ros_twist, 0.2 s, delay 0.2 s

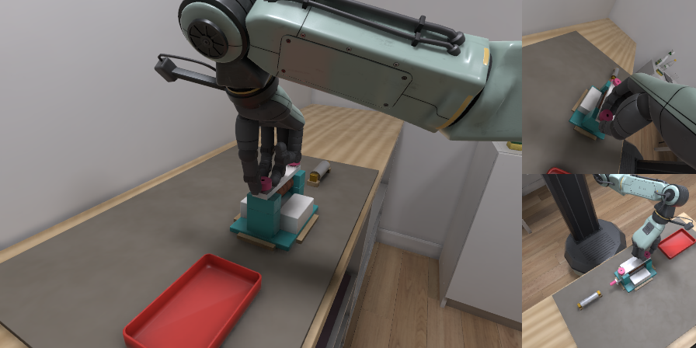R 717 15 127, 0 0 -100, -4 -100 0, 23, tips 20 34 149, 31 76 150, 8 76 150, -13 49 79. Camera 522 415 334, 41 -82 -41, -89 -46 2

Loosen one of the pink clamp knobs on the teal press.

twist: {linear: {x: 0.001, y: -0.003, z: 0.002}, angular: {x: 0.01, y: -0.02, z: 1.57}}
gripper: {position: 0.006}
thumb: {thumb_x: 0.000, thumb_y: 0.000, thumb_z: 0.000}
index: {index_x: 0.000, index_y: 0.000, index_z: 0.000}
middle: {middle_x: 0.000, middle_y: 0.000, middle_z: 0.000}
ring: {ring_x: 0.000, ring_y: 0.000, ring_z: -0.013}
